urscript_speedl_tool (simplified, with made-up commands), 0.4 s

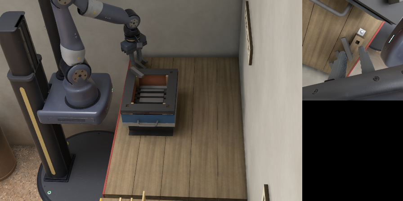R -173 1315 1623, 1 100 -2, -77 0 -64, 27. Base. Camera 1465, -6 69 72, 100 8 0

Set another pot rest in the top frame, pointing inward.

speedl(in_tool([-0.072, -0.062, 0.127, 0.00, -0.12, 0.01]), a=5)
rq_move(193)
set_base([0.000, 0.000, 0.000])
